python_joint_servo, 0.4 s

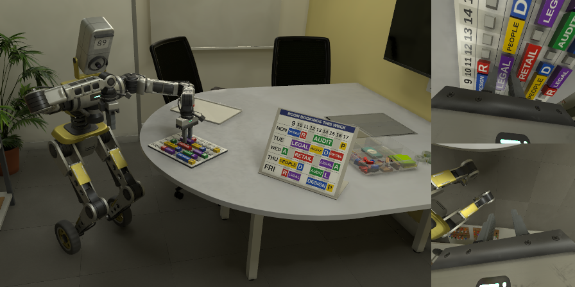R joints 115 36 -86 117 -64 96 8, 329 -98 172, 0 0 -100, 97 -25 0, 35. L joints 78 50 -71 99 -97 100 46, 461 247 35, 0 0 -100, -1 -100 0, 23. Torso joints 229. Base. Camera 1747 -1022 896, -59 68 -44, 74 67 4
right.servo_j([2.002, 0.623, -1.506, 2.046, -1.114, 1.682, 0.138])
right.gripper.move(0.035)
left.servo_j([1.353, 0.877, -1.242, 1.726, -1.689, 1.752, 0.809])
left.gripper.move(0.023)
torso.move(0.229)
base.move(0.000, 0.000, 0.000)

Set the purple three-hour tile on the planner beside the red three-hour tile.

right.servo_j([2.001, 0.622, -1.506, 2.045, -1.114, 1.682, 0.138])
left.servo_j([1.333, 0.880, -1.247, 1.721, -1.700, 1.727, 0.802])
left.gripper.move(0.000)
